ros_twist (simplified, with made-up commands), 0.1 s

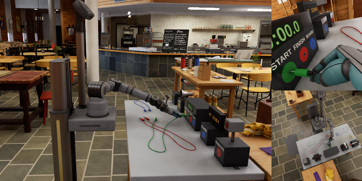R 620 66 42, 86 0 -51, 0 -100 0, 0, tips 8 37 104, 15 40 105, 5 38 53. Base. Camera 207 -1450 588, 6 97 -23, 100 -6 2

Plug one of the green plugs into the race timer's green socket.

twist: {linear: {x: 0.042, y: -0.001, z: 0.002}, angular: {x: 0.00, y: 0.00, z: 0.00}}
gripper: {position: 0.000}
thumb: {thumb_x: 0.000, thumb_y: 0.000, thumb_z: 0.000}
index: {index_x: 0.000, index_y: 0.000, index_z: 0.000}
middle: {middle_x: 0.000, middle_y: 0.000, middle_z: 0.000}
cmd_vel: {linear: {x: 0.000, y: 0.000}, angular: {z: 0.00}}
